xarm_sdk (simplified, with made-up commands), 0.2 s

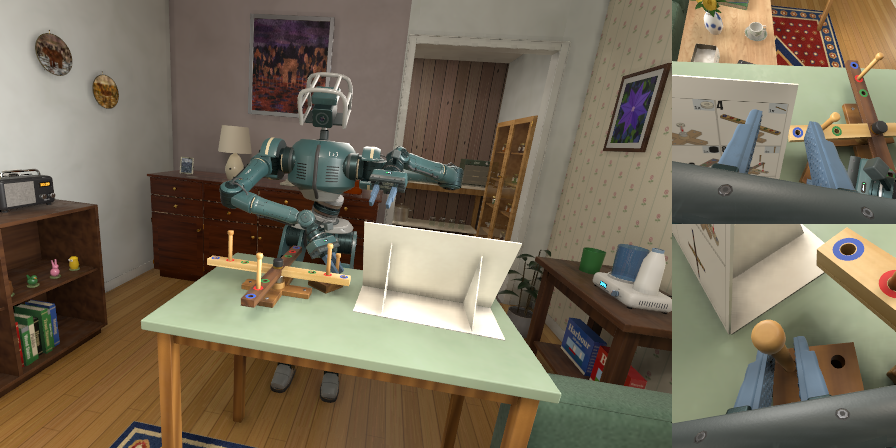R 435 160 840, 34 64 -69, 88 -47 0, 20. L 466 274 1092, 74 -19 -64, -25 -97 0, 42. Base. Camera 1491 283 1264, -96 -13 -24, -16 98 9
right.set_servo_cartesian([435.2, 159.7, 840.3, -179.6, -46.2, 61.8])
right.set_gripper_position(155)
left.set_servo_cartesian([466.4, 273.5, 1092.2, 179.9, -50.1, -14.3])
left.set_gripper_position(321)
base.move(0.0, 0.0, 0.0)

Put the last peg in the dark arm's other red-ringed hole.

right.set_servo_cartesian([435.1, 159.6, 840.6, -179.7, -46.2, 61.8])
right.set_gripper_position(0)
left.set_servo_cartesian([466.4, 273.6, 1092.3, 180.0, -50.1, -14.3])
base.move(-0.1, 0.2, 0.0)
